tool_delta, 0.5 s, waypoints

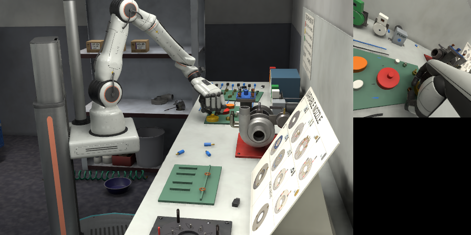R 156 614 1984, 5 100 -5, 75 -6 -66, 6, tips 25 47 154, 25 88 157, 9 61 105, -14 57 94, -31 55 84. Base. Camera 1450, -1 30 95, 100 3 0

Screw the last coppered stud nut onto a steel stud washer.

R501501512500500500501t500500500i500498500m500501500r500500500l500500500 B500500500
